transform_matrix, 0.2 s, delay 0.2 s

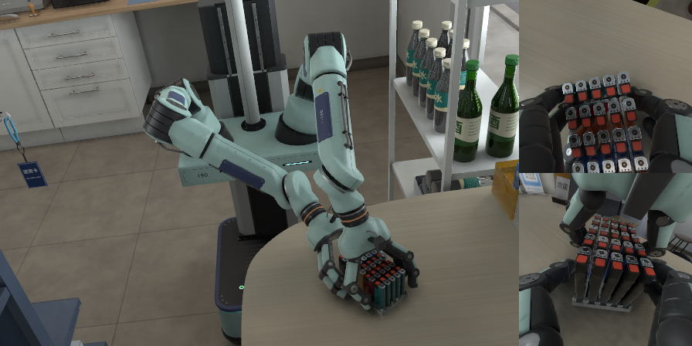R 763 242 875, 78 50 -38, 58 -80 15, 102, tips 0 -63 177, 15 61 178, -15 61 178. L 816 274 877, 35 27 -90, 46 -88 -8, 79, tips 0 47 176, 15 -61 178, -15 -48 179. Camera 1603 95 1772, -82 -5 -57, 3 99 -13
right matrix: 0.229 0.579 0.782 0.763 0.332 -0.802 0.497 0.242 0.915 0.146 -0.376 0.875; gripper: 0.102; thumb: 0.000 -0.063 0.177; index: 0.015 0.061 0.178; middle: -0.015 0.061 0.178
left matrix: 0.816 0.461 0.349 0.816 0.384 -0.884 0.268 0.274 0.431 -0.085 -0.898 0.877; gripper: 0.079; thumb: 0.000 0.047 0.176; index: 0.015 -0.061 0.178; middle: -0.015 -0.048 0.179

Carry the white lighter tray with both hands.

right matrix: 0.228 0.579 0.782 0.762 0.332 -0.802 0.497 0.242 0.915 0.147 -0.375 0.875; gripper: 0.079; thumb: 0.000 -0.048 0.177; index: 0.015 0.062 0.178; middle: -0.015 0.044 0.178
left matrix: 0.816 0.461 0.349 0.816 0.385 -0.883 0.267 0.274 0.431 -0.084 -0.898 0.877; gripper: 0.064; thumb: 0.000 0.038 0.175; index: 0.015 -0.062 0.178; middle: -0.015 -0.033 0.177
